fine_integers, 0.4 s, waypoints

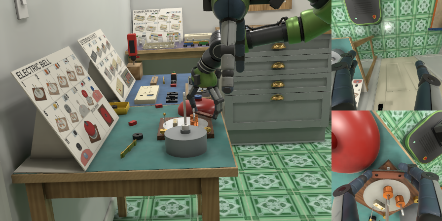R 432 -321 854, -1 1 -100, -79 61 2, 62, tips 0 -40 145, 12 33 146, -12 45 147. L 411 290 1114, 0 0 -100, 17 98 0, 126, tips 0 75 145, 12 -74 147, -12 -74 147. Base. Camera 479 930 1255, 6 -95 -30, -100 -5 -6
43169,-32061,85361,13827,-28111,-195,6218,0,-3995,14484,1151,3347,14580,-1152,4519,14674,41098,28964,111439,2740,31287,65,12610,0,7518,14543,1152,-7409,14653,-1152,-7408,14653,0,0,0

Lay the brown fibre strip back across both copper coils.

43541,-31362,88366,12704,-28626,-216,4635,0,-3435,14481,1151,3424,14552,-1152,3345,14572,41087,28953,111446,2740,31289,70,12610,0,7520,14542,1151,-7410,14652,-1151,-7410,14652,-1,10,1
